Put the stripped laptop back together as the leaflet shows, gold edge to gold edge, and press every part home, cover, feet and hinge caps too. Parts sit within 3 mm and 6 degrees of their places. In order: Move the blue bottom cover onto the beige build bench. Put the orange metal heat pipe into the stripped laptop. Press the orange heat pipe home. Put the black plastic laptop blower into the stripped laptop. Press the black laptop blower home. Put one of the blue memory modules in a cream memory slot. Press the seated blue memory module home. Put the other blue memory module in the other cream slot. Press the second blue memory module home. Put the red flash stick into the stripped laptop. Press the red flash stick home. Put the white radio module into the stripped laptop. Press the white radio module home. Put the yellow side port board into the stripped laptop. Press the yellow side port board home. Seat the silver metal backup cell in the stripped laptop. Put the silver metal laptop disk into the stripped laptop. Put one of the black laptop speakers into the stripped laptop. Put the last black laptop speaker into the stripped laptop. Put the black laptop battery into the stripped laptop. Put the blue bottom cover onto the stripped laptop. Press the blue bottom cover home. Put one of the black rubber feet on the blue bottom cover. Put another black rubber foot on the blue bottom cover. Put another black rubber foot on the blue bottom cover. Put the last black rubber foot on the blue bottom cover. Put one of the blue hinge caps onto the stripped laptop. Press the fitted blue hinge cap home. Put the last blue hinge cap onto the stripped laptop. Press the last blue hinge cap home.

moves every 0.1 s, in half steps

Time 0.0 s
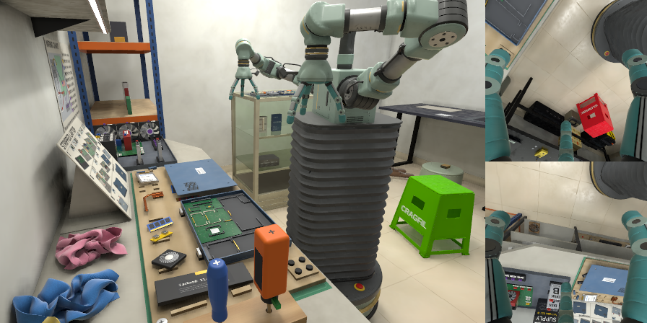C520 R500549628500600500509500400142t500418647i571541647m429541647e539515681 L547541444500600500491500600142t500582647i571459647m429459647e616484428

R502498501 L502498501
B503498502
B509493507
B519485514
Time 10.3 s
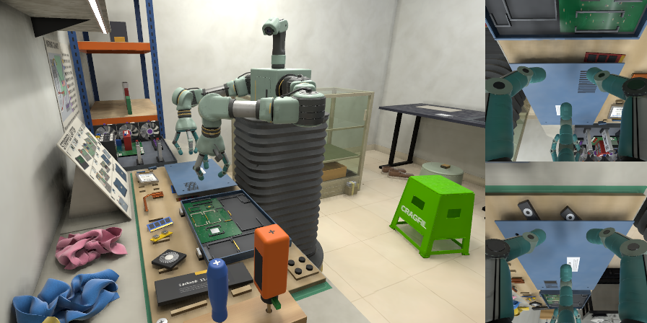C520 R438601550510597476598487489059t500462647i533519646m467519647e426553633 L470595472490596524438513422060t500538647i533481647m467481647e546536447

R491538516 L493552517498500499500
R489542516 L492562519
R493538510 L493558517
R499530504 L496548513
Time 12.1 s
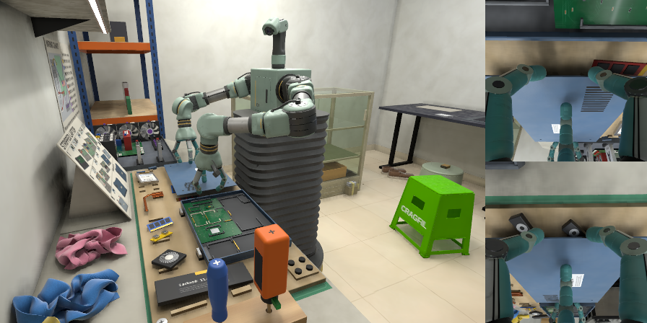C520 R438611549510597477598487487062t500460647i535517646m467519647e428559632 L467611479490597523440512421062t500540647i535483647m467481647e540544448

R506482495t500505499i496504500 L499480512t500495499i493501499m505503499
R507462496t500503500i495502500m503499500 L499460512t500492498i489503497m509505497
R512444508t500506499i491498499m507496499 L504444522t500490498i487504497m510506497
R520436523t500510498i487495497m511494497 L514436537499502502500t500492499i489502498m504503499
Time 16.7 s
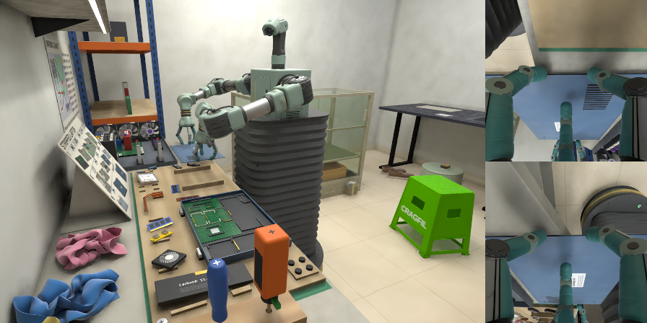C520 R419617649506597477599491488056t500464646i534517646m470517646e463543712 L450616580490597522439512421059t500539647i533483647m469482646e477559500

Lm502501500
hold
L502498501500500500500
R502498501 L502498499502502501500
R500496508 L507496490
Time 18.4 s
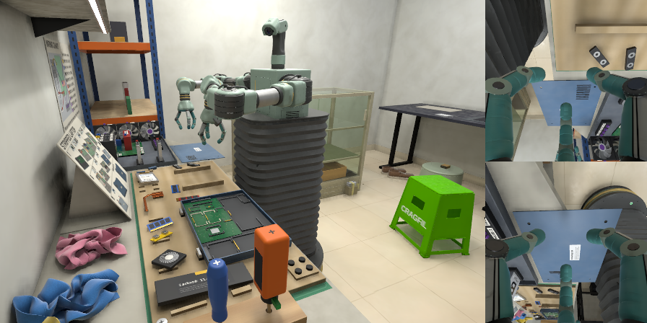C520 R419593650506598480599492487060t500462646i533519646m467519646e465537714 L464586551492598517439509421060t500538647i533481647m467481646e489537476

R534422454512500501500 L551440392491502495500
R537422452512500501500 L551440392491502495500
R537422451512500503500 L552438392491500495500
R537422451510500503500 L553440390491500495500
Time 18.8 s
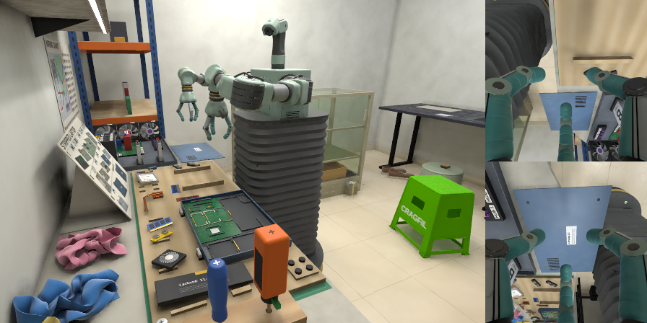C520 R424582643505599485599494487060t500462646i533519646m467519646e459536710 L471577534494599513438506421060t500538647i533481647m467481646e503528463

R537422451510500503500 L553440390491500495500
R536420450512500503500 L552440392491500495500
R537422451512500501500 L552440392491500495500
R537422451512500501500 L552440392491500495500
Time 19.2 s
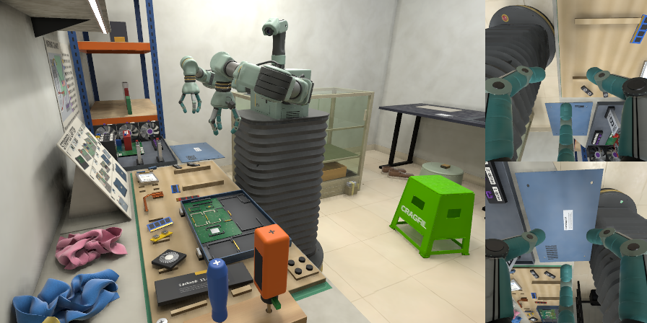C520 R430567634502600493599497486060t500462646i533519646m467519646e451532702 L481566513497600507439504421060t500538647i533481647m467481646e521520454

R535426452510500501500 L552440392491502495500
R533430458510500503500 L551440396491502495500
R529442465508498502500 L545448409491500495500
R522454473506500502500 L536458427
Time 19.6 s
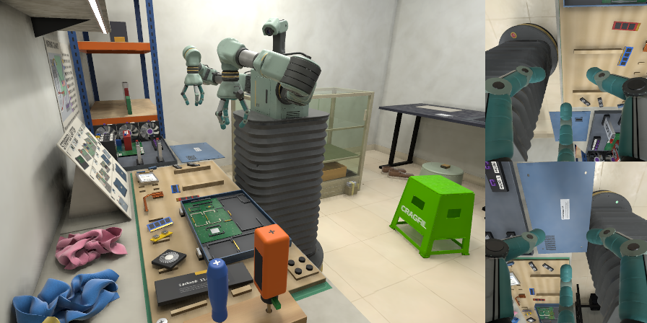C520 R436556627501600498599499486060t500462646i533519646m467519646e443525693 L489557496499600503438502421060t500538647i533481647m467481646e539514450

R516470482504500499500 L525472451494500498500
L514482475
hold
R501498502500500500500
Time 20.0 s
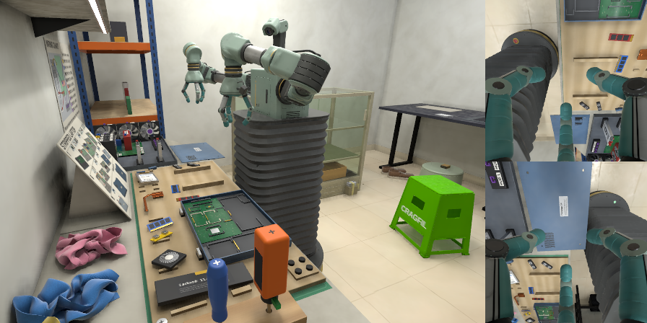C520 R437553625501600500599499486060t500462646i533519646m467519646e441522689 L491554491499600501438500421060t500538647i533481647m467481646e545513449

R501498502 L501498502
hold
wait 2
R502498499 L502500499
hold
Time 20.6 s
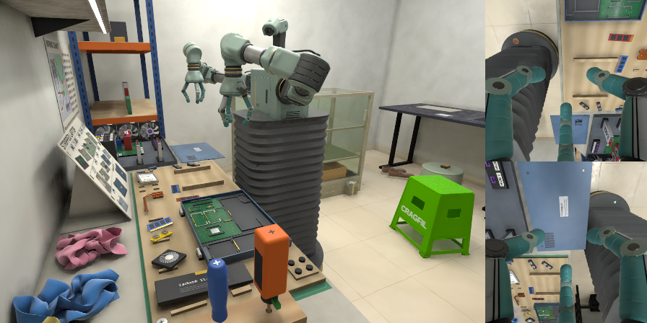C520 R437553625501600500599499486060t500462646i533519646m467519646e441522689 L491554491500600501438500421060t500538647i533481647m467481646e545513449

hold
R502498499
hold
hold
R487510488t500503500i497498500m503498500
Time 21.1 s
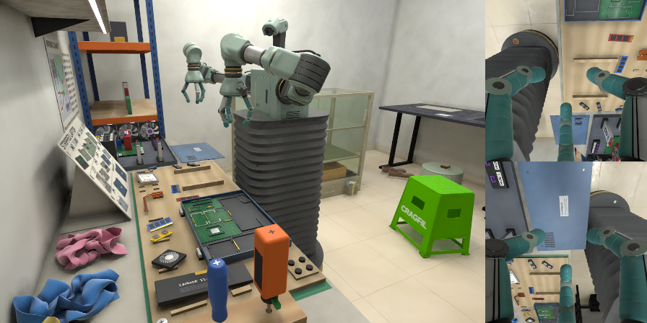C520 R437553625501600500599499486060t500462646i533519646m467519646e441522689 L491555491500600501438500421060t500538647i533481647m467481646e545513449

R468522474t500508500i494497500m506497500
R445538455500502500500t500508498i489494497m511494497
R428548439t500502500i498499500m502499500
R418556430499504502500t500503501i497498501m502498501
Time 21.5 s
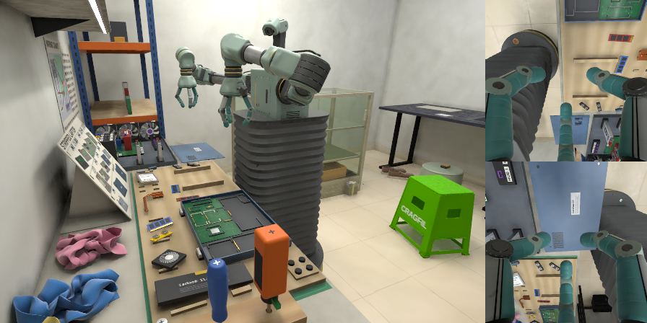C520 R427560617502600500599498485045t500469646i526515646m474515645e437525683 L491554491500600501438500421060t500538647i533481647m467481646e545513449

R413558427499504502500m501499502
R413558427499504502500t500502500i499499500m501500500
R413558427499504502500t500513495i483490493m517490493
R413560427t500501500i499500500m501500500
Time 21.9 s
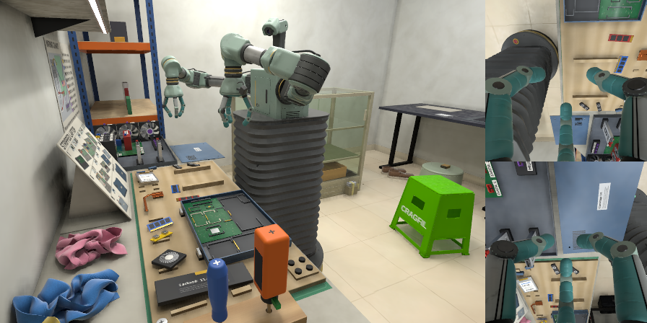C520 R413569606502600500599498483034t500474645i521512645m479512645e430529671 L491555490500600501438500421060t500538647i533481647m467481646e545513449

R411560428499504504500i503502501
R413558428501504504500
R418554432i504502501
R433544443499504502500
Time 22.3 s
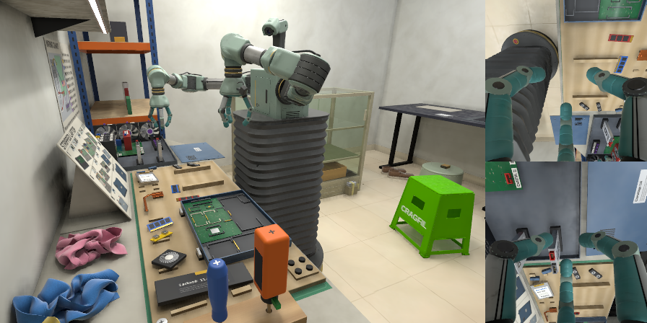C520 R396581592501600501598499481039t500472646i524514646m477514646e426534656 L491555490500600501438500421060t500538647i533481647m467481646e545513449

R450534458m499500500
R471518477
hold
hold
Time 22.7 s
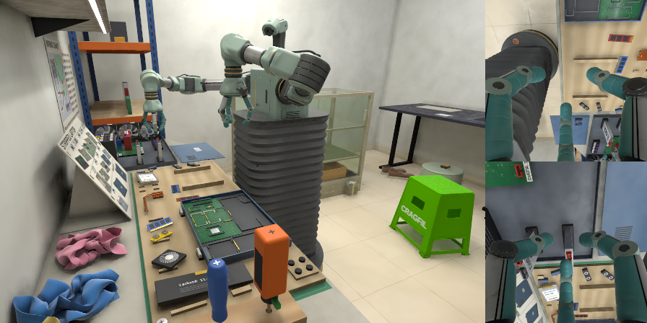C520 R391584587501600500598499480040t500472647i524514646m476514646e425536649 L491555490500600501438500421060t500538647i533481647m467481646e545513449

R501498502499500502500 L501496502
hold
hold
B501504500
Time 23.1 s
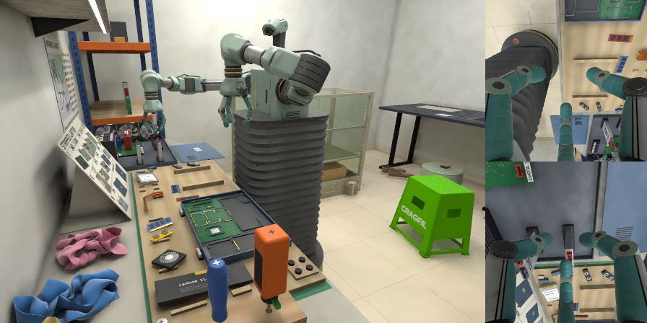C520 R391584587500600500598500480040t500472647i524514646m476514646e425536649 L491554490500600501438500421060t500538647i533481647m467481646e545513449

B501511500
B502520500
B504528501
B505536501
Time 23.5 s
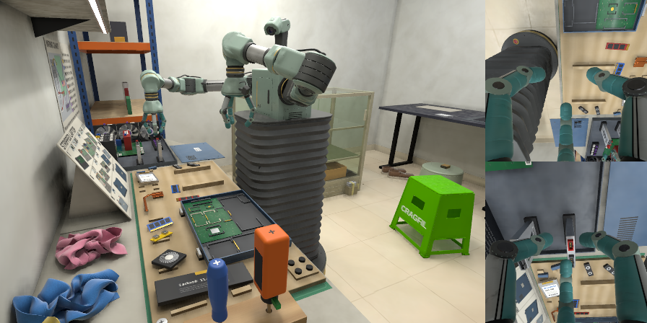C520 R393584579500600500598500480040t500472647i524514646m476514646e427536641 L493554482500600500438500421060t500538647i533481647m467481646e547513442

B506543501
B506550501
B507555501
R502496499 B508560501
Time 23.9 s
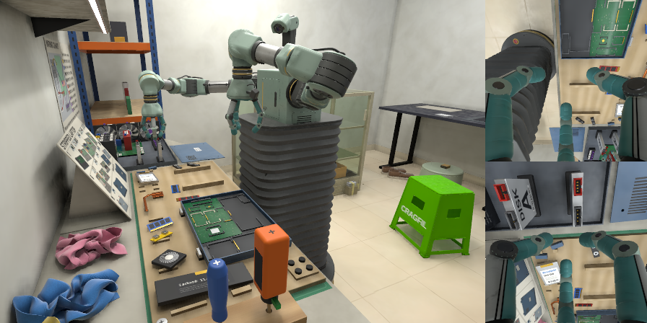C520 R399585557500600500598500480040t500472647i524514646m476514646e432536621 L499554460500600501438500421060t500538647i533481647m467481646e553513422

B508563501
B508566502
B509568502
B509569501
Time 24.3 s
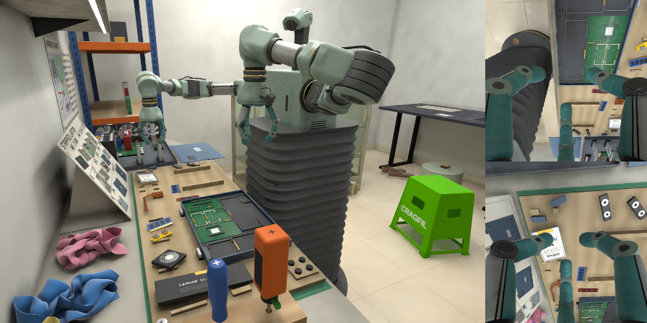C520 R407584529500600500598500481040t500472647i524514646m476514646e439536594 L507554433500600501439500421060t500538647i533481647m467481646e561513395

B509568501
B508566501
B508564502
B508560501
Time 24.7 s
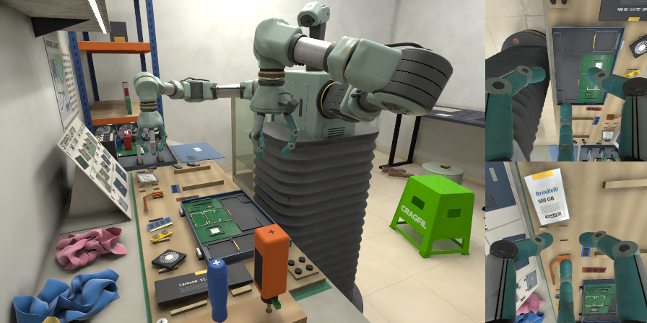C520 R414584501500600500598500481040t500472647i524514646m476514646e446536566 L515554405500600501439500421060t500538647i533481647m467481646e569513368

B507556501
B506550501
B506544501
B505537501
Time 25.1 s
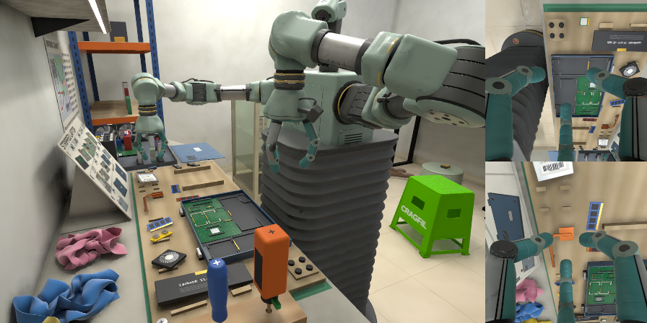C520 R419584482500600500598500481040t500472647i524514646m476514646e452536545 L521555387499600501439500420060t500538647i533481647m467481646e575513347

B504530501
B503521501
B502513500
hold
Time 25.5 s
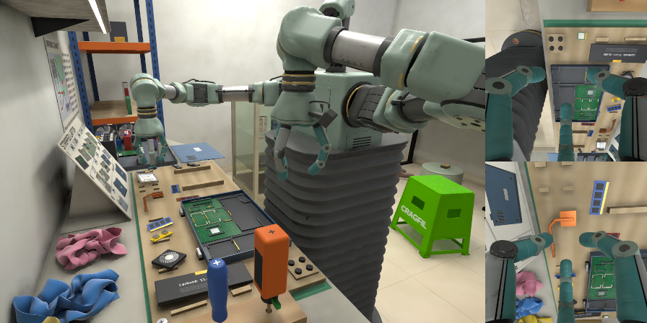C520 R422584473500600500598500481040t500472647i524514646m476514646e455536535 L524555377499600501440501420060t500538647i533481647m467481646e578513337

hold
hold
hold
hold
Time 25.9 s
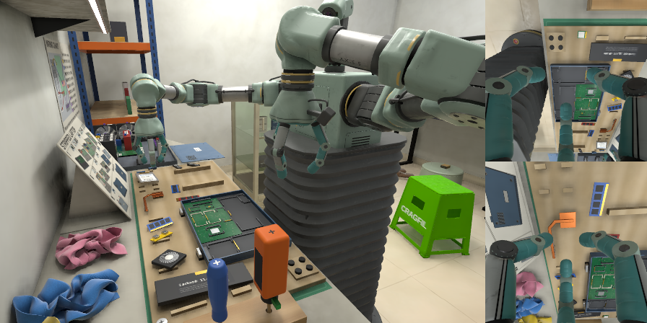C520 R422584474500600500598500481040t500472647i524514646m476514646e455536535 L523554378500600501439500421060t500538647i533481647m467481646e578513337

hold
hold
hold
hold
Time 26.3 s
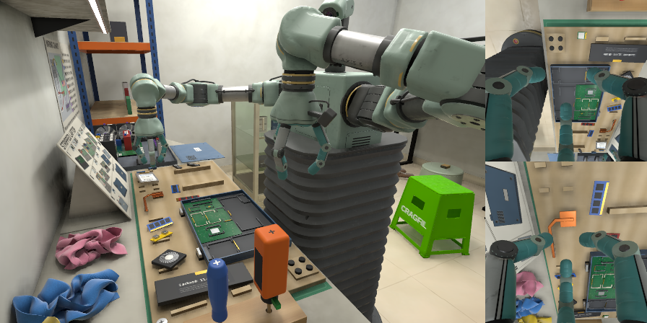C520 R422584473500600500598500481040t500472647i524514646m476514646e455536535 L523554378500600501439500420060t500538647i533481647m467481646e578513337

R500522506
R500546508
R499564512
R497560512
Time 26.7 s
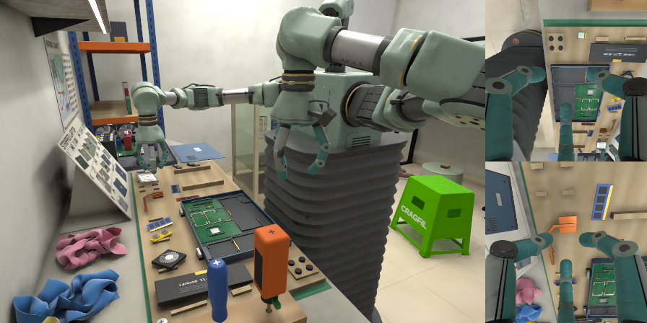C520 R421592474500600500598500481040t500472647i524514646m476514646e455540536 L523554378500600501439500420060t500538647i533481647m467481646e578513337

R498540508
R501520504
hold
hold
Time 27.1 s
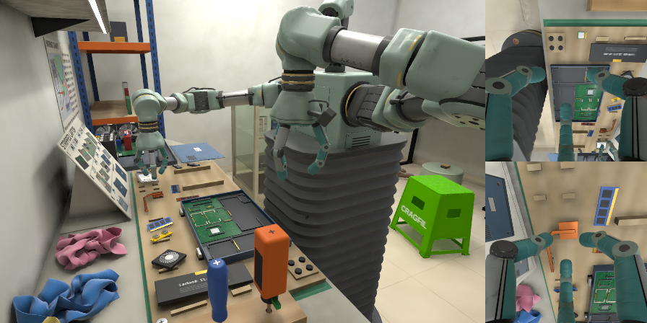C520 R421596475500600500598500481040t500472647i524514646m476514646e455543536 L523554378500600501439500420060t500538647i533481647m467481646e578513337

hold
R504514501500498500500
R504532499
R507556498500494500500
R509568498500492500500
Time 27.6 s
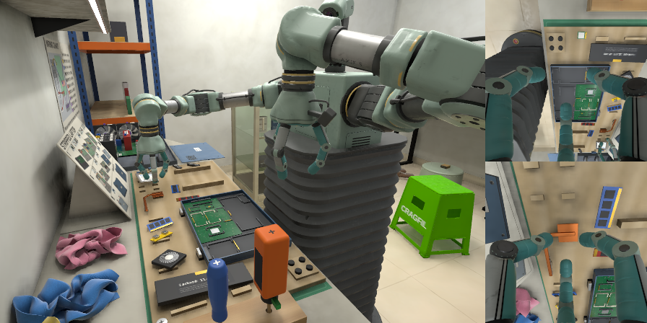C520 R422601474500600500599500483040t500472647i524514646m476514646e456546536 L523554378500600501439500420060t500538647i533481647m467481646e578513337

R509566498
R506556500500496500500
R504542499
R504530501
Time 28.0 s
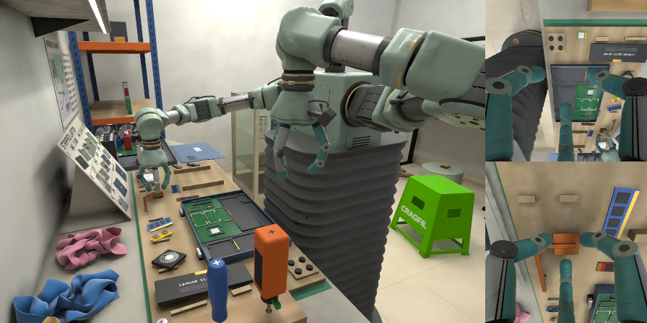C520 R422612474500600500599500486040t500472647i524514646m476514646e457552536 L523554378500600501439500420060t500538647i533481647m467481646e578513337

hold
hold
R501500502
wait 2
Rt500503499i497498499m504498499
Rt500506498i493496497m507496497
R501502502i493496498m507496498
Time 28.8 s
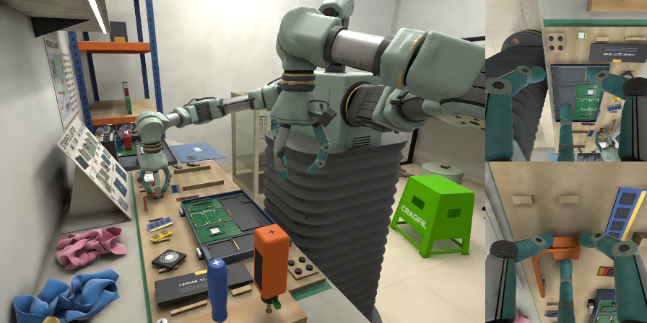C520 R423614474500600500599500486036t500474646i522513645m478513646e457554535 L523554378500600501439500420060t500538647i533481647m467481646e578513337

hold
R501502502
R501502502t500504499i493496498m506497498
Rt500504499i492496497m507496497
Rt500505499i491495497m508496497
Ri490495496m508496497
R501502502t500505498
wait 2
R501484502
R504466499
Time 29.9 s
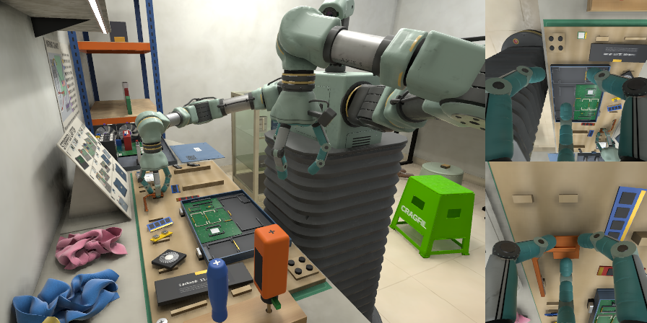C520 R423613474500600500599500486032t500477645i522513646m479512645e457553535 L523554378500600501439500420060t500538647i533481647m467481646e578513337

R517444486t500503499i492495497m506496498
R534438470t500502499i494496497m505498498
R558452444
R576472424i494497498
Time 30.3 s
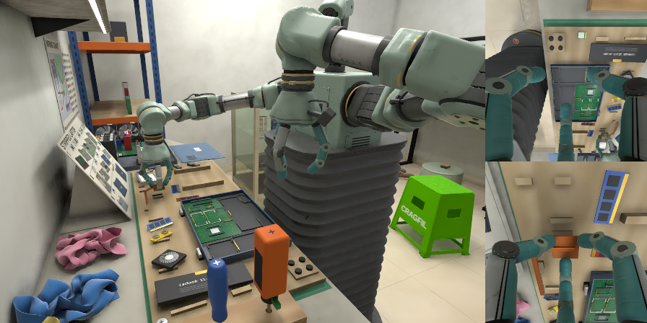C520 R427605469500600500599500486033t500476645i522512646m479511645e456549534 L523554378500600501439500420060t500538647i533481647m467481646e578513337

R589490409
R593496404
R597498405
R597496405
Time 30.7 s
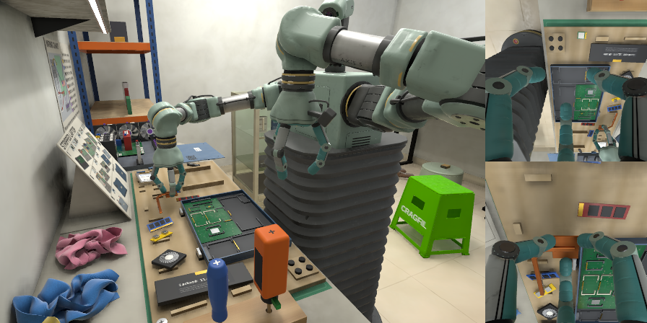C520 R442604453500600501599500486032t500476645i522512646m479511645e456550522 L523554378500600501439500420060t500538647i533481647m467481646e578513337

R597496405
R597496405
R597498405
R595498405498500499500
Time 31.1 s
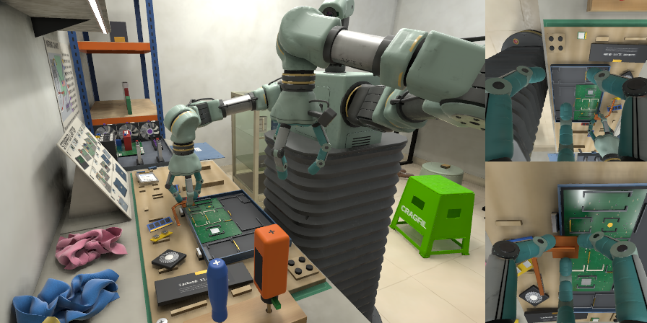C520 R459603436500600501599500486032t500476645i522512646m479511645e458551506 L523554378500600501439500420060t500538647i533481647m467481646e578513337

R592498408
R589498411
R579502423e534496414
R566510438e529490429
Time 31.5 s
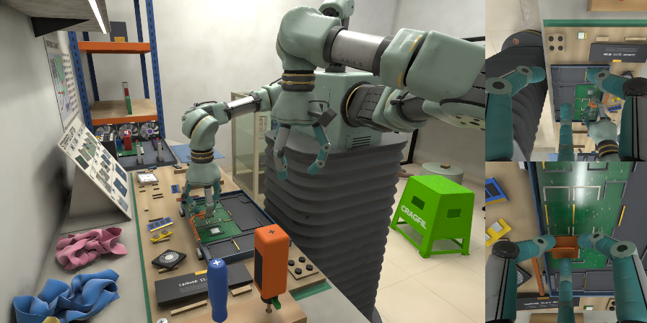C520 R474604420500600500599500486032t500476645i522512646m479511645e463552489 L523554378500600501439500420060t500538647i533481647m467481646e578513337

R543522460
R523528480
R510522493
hold
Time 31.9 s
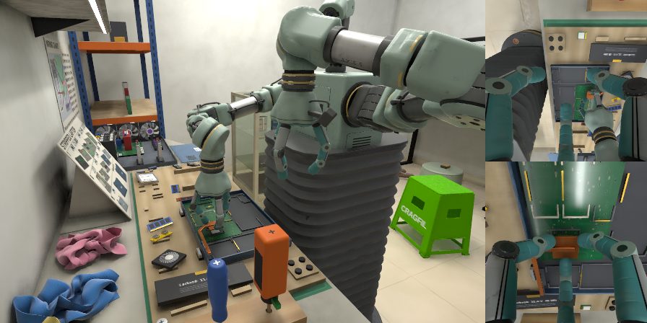C520 R479608415500600500599500486032t500476645i522512646m479511645e466552484 L524554378500600501439500420060t500538647i533481647m467481646e578513337

R501502502
hold
hold
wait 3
R501496504
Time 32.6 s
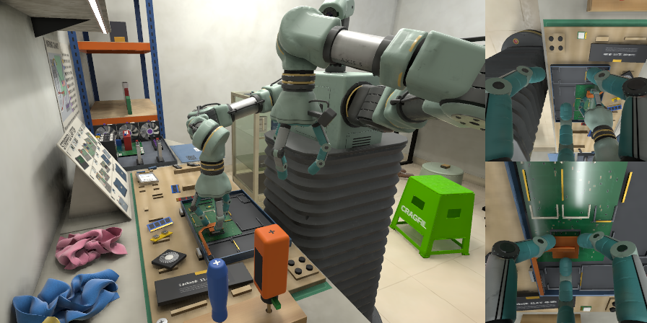C520 R479609414500600500599500486032t500476645i522512646m479511645e466553484 L523554378500600501439500420060t500538647i533481647m467481646e578513337

hold
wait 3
R499502504500498500500
R499506504498496499500
R499510504
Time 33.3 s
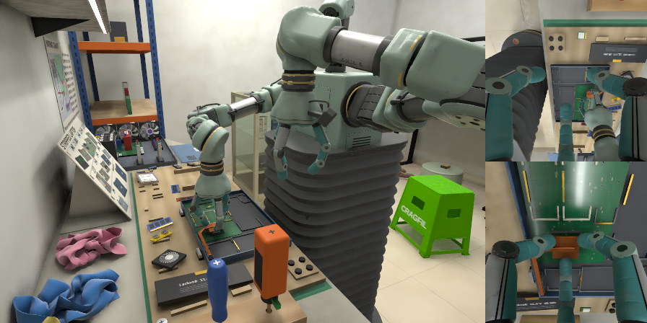C520 R479610415500600500599500487032t500476645i522512646m479511645e466553484 L523554378500600501439500420060t500538647i533481647m467481646e578513337

R501510502
R501508502
R501506502
R501504502
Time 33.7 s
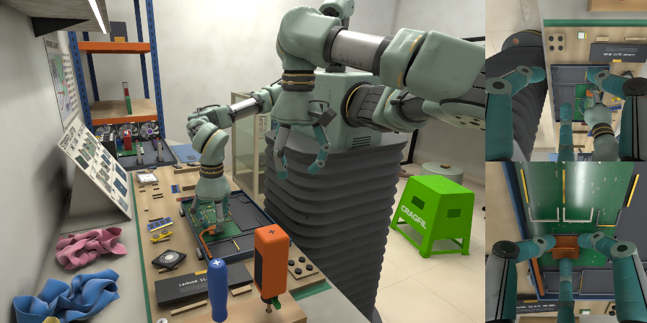C520 R479611415501600499599499488032t500476645i522512646m479511645e466555485 L523554378500600501439500420060t500538647i533481647m467481646e578513337

R501504502m505498498
R501498502t500504499i493496497m507497498
Ri492496497m507497497
hold
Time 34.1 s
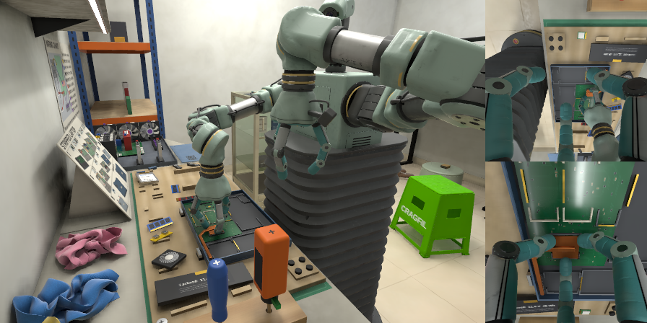C520 R479611415501600499599499488032t500476645i522512646m479511645e467555484 L523554378500600501439500420060t500538647i533481647m467481646e578513337

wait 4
Rt500502499i495497498m504498498
Rt500497500i500501500m499501500
Rt500494501i504502501m495504501
Ri505503501m495504501
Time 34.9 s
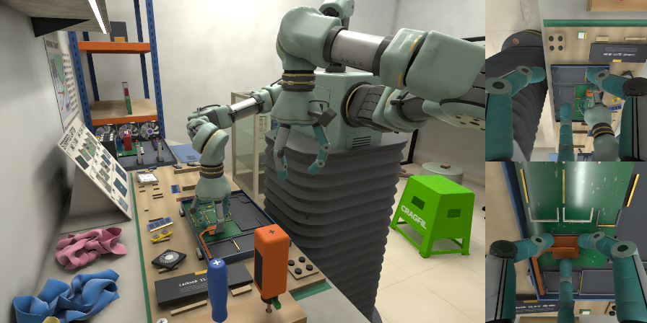C520 R479611415501600499599499488038t500472646i522513646m477513646e466555485 L523554378500600501439500420060t500538647i533481647m467481646e578513337

Ri506503501
Ri505503501
R501494502i505503501
R501490502i501501500
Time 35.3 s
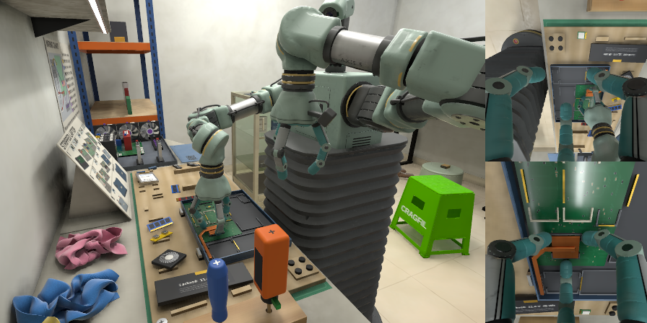C520 R479611415501600499599499488045t500470646i528516647m474515646e466555485 L523554378500600501439500420060t500538647i533481647m467481646e578513337

R501482502i499500500
R501480502i498499500
R501484502
hold
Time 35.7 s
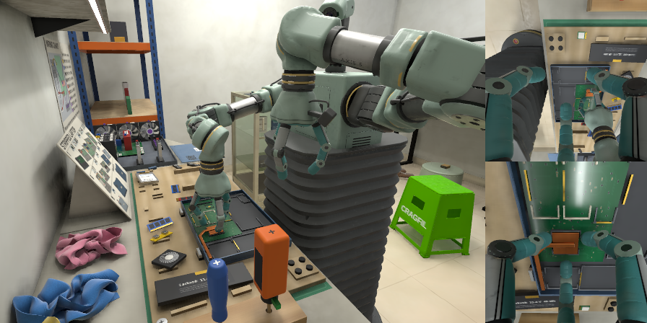C520 R479609415500600499599499488044t500470646i526515647m474515646e466553484 L523554378500600501439500420060t500538647i533481647m467481646e578513337

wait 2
R499496502t500508500i493496500m507496500
Rt500511500i490494500m510494500
R498498499t500512500i489494500m510494500
Rt500503499i495497498m504498498
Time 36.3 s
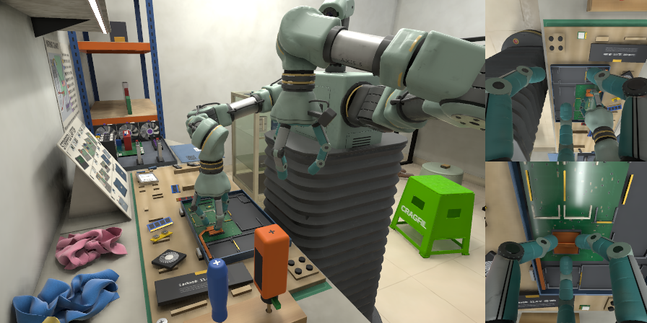C520 R479608415501600499599499488024t500481647i518510647m482510647e466553484 L523554378500600501439500420060t500538647i533481647m467481646e578513337

R498500499t500514494i482489490m517490491
R498500499t500502499i497498499m502499499
R498500499t500511495i487492493m513492493
R500500500t500496504i506503505m495503505
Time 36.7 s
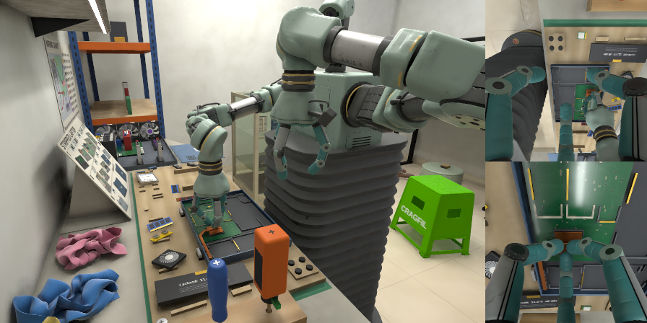C520 R478609414501600499599499488003t500489643i507504642m492505642e466553484 L523554378500600501439500420060t500538647i533481647m467481646e578513337

R499502502501500502500t500502500i496498499m504498499
R501502502t500512493i484491489m515492490
R501502502t500497502i505503503m496502503
R501504502
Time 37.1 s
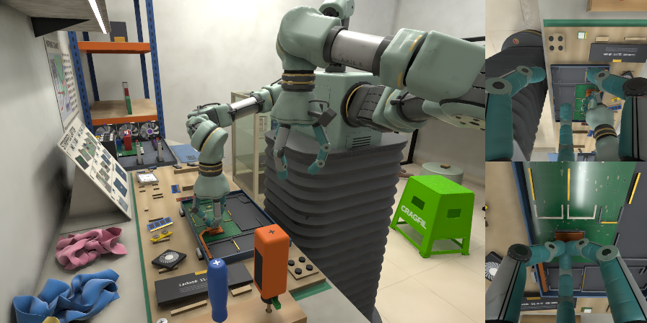C520 R478610414500600500599500488000t500491644i506503643m493503643e467553483 L523554378500600501439500420060t500538647i533481647m467481646e578513337

R501504502t500494503i507505504
R501504502
R501506502i503502501m499501500
R501508502i504503502
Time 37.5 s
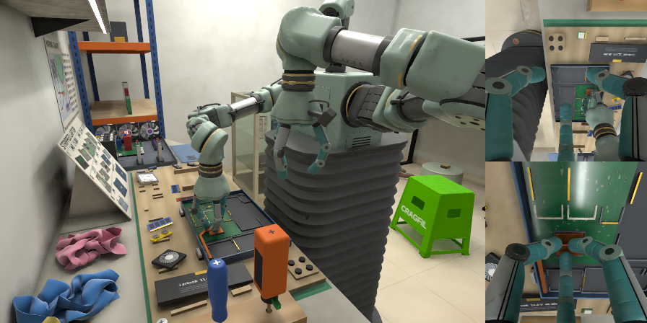C520 R478610414499600500599500488011t500485647i510506645m487507647e467553483 L523554378500600501439500420060t500538647i533481647m467481646e578513337

R501508502
R501498502i505503503
Ri506504503
Ri506504504
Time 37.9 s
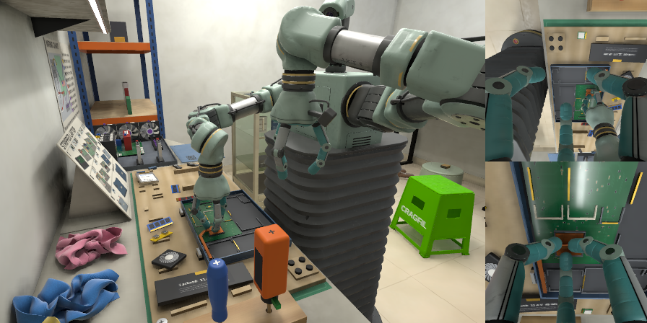C520 R478610414500600500599500488012t500485647i510506645m487507646e467553483 L524554378500600501439500420060t500538647i533481647m467481646e578513337

Ri506504503
Ri506504503
Ri507504503
R501496504i507504503 L501498504t500502500i501499500m498499500
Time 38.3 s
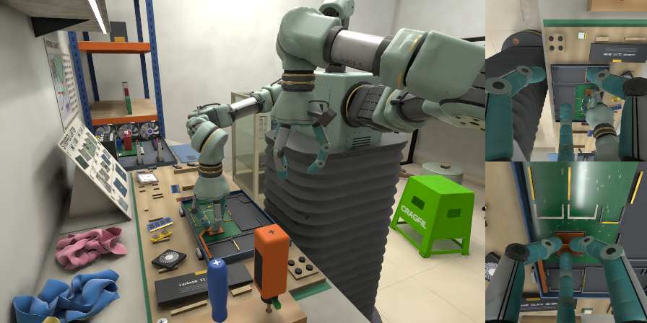C520 R478610414499600500599501488013t500485647i512507646m487507646e467553483 L523554378500600501439500420060t500538647i533481647m467481646e578513337

R501480504 L491504504500496500500
R500456506i506504503 L477510506498492499500
R500422515i498499500 L460520507498484499500
R498400529i496498498 L447528510496480501500
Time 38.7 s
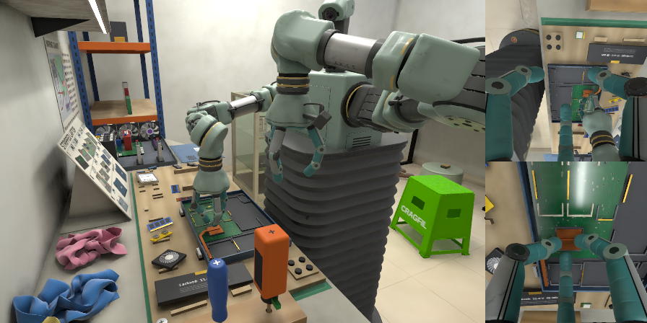C520 R478604414499600500599501488017t500485647i517510649m487507646e466549484 L520556378500600500443500418063t500540647i534480647m466480646e575513338

R495394553i496497498 L436536512496474501500
R492404577 L428540512496472501500
R492420600501498498500 L423542513496470501500
R490436614i499500500 L423542513496470501500
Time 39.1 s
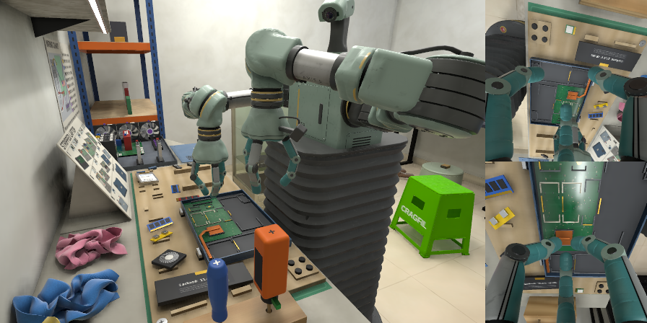C520 R477588425499600500599501488014t500485647i514508647m487507646e460538493 L508563379500600498457498410064t500540647i534480647m466480646e563516340

R488446619 L423542513496470501500
R489450622e473478607 L423544513496470501500
R489450622e479480606 L423544513495470503500
R489450622 L423544513495470503500
